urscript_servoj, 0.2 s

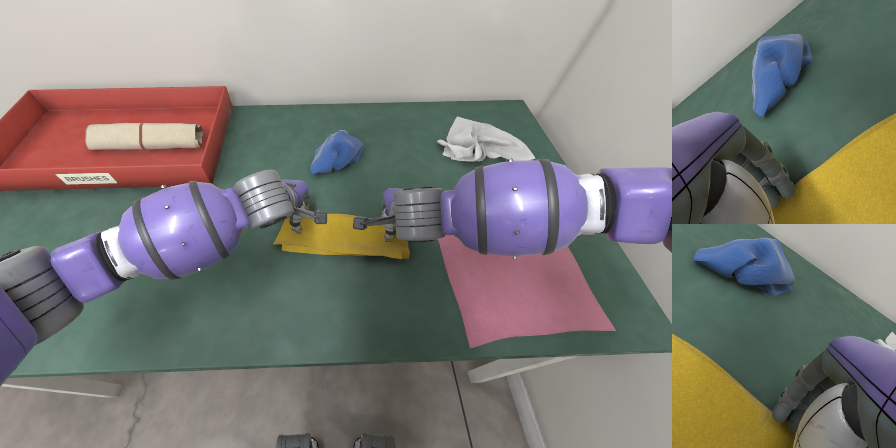R joints 91 38 -108 107 23 -67 98, 485 -112 20, 0 0 -100, 100 -9 1, 30, tips 15 24 125, 21 69 126, 4 69 125, -13 70 122. L joints 64 34 -70 101 19 -68 62, 506 78 21, 0 0 -100, -100 10 0, 30, tips 15 -24 124, 21 -69 126, 4 -69 125, -13 -70 122. Torso joints 470. Base. Head 0 56. Camera 138 0 547, 56 0 -83, 0 -100 0
servoj([1.5880, 0.6668, -1.8857, 1.8678, 0.4075, -1.1729, 1.7170]) # right
rq_move(175) # right
set_thumb([0.015, 0.024, 0.125]) # right
set_index([0.021, 0.069, 0.126]) # right
set_middle([0.004, 0.069, 0.125]) # right
set_ring([-0.013, 0.070, 0.122]) # right
servoj([1.1150, 0.5920, -1.2241, 1.7661, 0.3336, -1.1929, 1.0850]) # left
rq_move(174) # left
set_thumb([0.015, -0.024, 0.124]) # left
set_index([0.021, -0.069, 0.126]) # left
set_middle([0.004, -0.069, 0.125]) # left
set_ring([-0.013, -0.070, 0.122]) # left
set_torso([0.470])
set_base([0.000, 0.000, 0.0000])
set_head([0.0002, 0.9769])

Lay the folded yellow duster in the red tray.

servoj([1.5819, 0.6640, -1.8862, 1.8603, 0.4025, -1.1684, 1.7186]) # right
servoj([1.1109, 0.5900, -1.2253, 1.7589, 0.3292, -1.1859, 1.0852]) # left
set_middle([0.004, -0.070, 0.125]) # left
